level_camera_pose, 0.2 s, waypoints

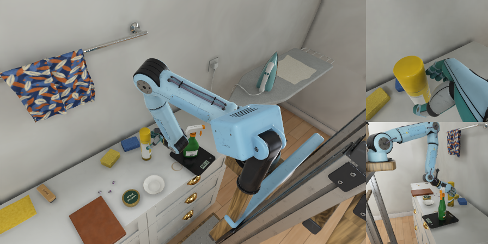R -113 995 848, -69 72 5, 8 0 100, 72, tips 15 4 124, 21 92 126, 4 91 125, -12 91 122, -28 92 108. Camera 1137, 4 70 71, 100 -6 0
R472749462431572505508500600072t500500500i500500500m500500500r500500500l500500500

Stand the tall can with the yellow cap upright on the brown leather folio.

R467752462431572505508500600067t500502500i500496500m500496500r500498500l500498501
